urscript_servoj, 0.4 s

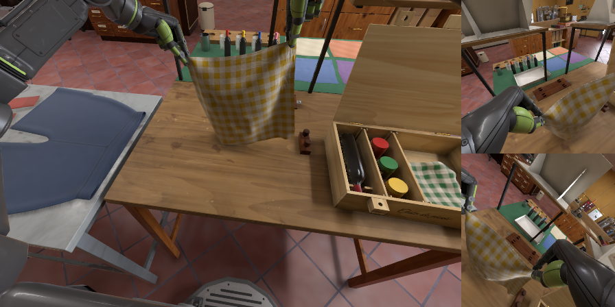R joints 115 21 -85 77 80 -81 47, 583 -51 358, 5 0 -100, 98 18 5, 0, tips 13 40 125, 17 51 126, 6 45 63, -10 43 56, -22 41 51. L joints 93 47 -70 76 97 -67 29, 606 203 289, -8 -49 -87, -99 16 0, 0, tips 15 -39 125, 17 -51 126, 7 -45 63, -10 -43 56, -22 -42 51. Torso joints 369. Base. Head 8 50. Camera 100 12 533, 63 9 -77, 14 -99 0
servoj([1.9988, 0.3710, -1.4908, 1.3458, 1.3958, -1.4129, 0.8201]) # right
rq_move(255) # right
set_thumb([0.013, 0.040, 0.125]) # right
set_index([0.017, 0.051, 0.126]) # right
set_middle([0.006, 0.045, 0.063]) # right
set_ring([-0.010, 0.043, 0.056]) # right
set_little([-0.022, 0.041, 0.051]) # right
servoj([1.6172, 0.8204, -1.2173, 1.3246, 1.6950, -1.1731, 0.5124]) # left
rq_move(255) # left
set_thumb([0.015, -0.039, 0.125]) # left
set_index([0.017, -0.051, 0.126]) # left
set_middle([0.007, -0.045, 0.063]) # left
set_ring([-0.010, -0.043, 0.056]) # left
set_little([-0.022, -0.042, 0.051]) # left
set_torso([0.369])
set_base([0.000, 0.000, 0.0000])
set_head([0.1411, 0.8732])

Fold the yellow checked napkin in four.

servoj([1.9783, 0.3818, -1.5130, 1.3667, 1.3576, -1.4600, 1.0321]) # right
set_thumb([0.017, 0.059, 0.118]) # right
set_index([0.020, 0.034, 0.118]) # right
set_middle([0.007, 0.044, 0.063]) # right
set_little([-0.021, 0.041, 0.051]) # right
servoj([1.7233, 0.7396, -1.2593, 1.2399, 1.5965, -1.2763, 0.4856]) # left
set_thumb([0.017, -0.060, 0.118]) # left
set_index([0.021, -0.033, 0.118]) # left
set_base([0.000, 0.000, -0.0001])
set_head([0.1421, 0.8731])
